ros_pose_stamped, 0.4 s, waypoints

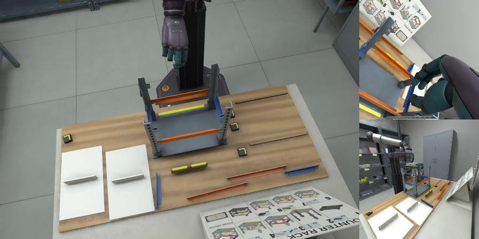R 470 -147 341, 8 -19 -98, 100 -1 8, 15, tips 15 32 125, 24 61 125, 7 62 125, -10 40 66, -21 39 59. Base. Camera 1030 -212 992, -47 4 -88, 19 98 -5
pose: {position: {x: 0.4695, y: -0.1467, z: 0.3405}, orientation: {x: 0.710, y: 0.696, z: -0.039, w: 0.098}}
gripper: {position: 0.0145}
thumb: {thumb_x: 0.0148, thumb_y: 0.0320, thumb_z: 0.1246}
index: {index_x: 0.0237, index_y: 0.0612, index_z: 0.1253}
middle: {middle_x: 0.0065, middle_y: 0.0617, middle_z: 0.1254}
ring: {ring_x: -0.0101, ring_y: 0.0400, ring_z: 0.0659}
little: {little_x: -0.0215, little_y: 0.0387, little_z: 0.0594}
base: {forward: 0.0000, left: 0.0000, turn_left: 0.000}

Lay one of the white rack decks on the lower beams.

pose: {position: {x: 0.4677, y: -0.1443, z: 0.3413}, orientation: {x: 0.710, y: 0.696, z: -0.039, w: 0.098}}
gripper: {position: 0.0146}
thumb: {thumb_x: 0.0148, thumb_y: 0.0318, thumb_z: 0.1248}
index: {index_x: 0.0237, index_y: 0.0613, index_z: 0.1253}
ring: {ring_x: -0.0102, ring_y: 0.0408, ring_z: 0.0654}
little: {little_x: -0.0209, little_y: 0.0387, little_z: 0.0584}
base: {forward: 0.0208, left: -0.0360, turn_left: 0.000}
